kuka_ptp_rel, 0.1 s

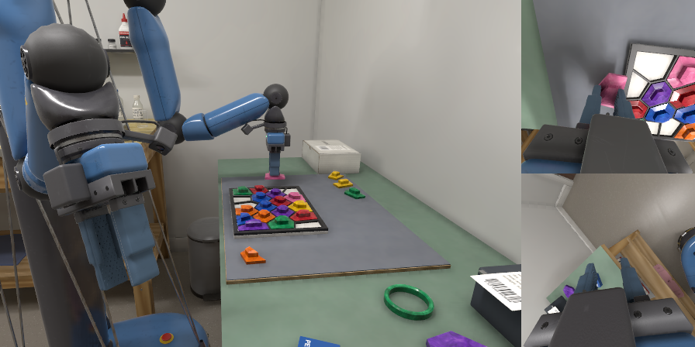R joints 40 -5 137 1 -106 69, 358 -449 177, 34 -27 -90, -88 26 -41, 39. L joints 8 2 112 0 -114 3, 434 266 68, 0 0 -100, 19 -98 0, 24. Torso joints 694. Base. Camera 532 -714 377, -14 94 -31, 99 14 1

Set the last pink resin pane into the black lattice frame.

L: PTP_REL {A1 -0.80, A2 0.67, A3 -0.65, A4 0.13, A5 0.07, A6 10.04}
L: GRIP(1.1)
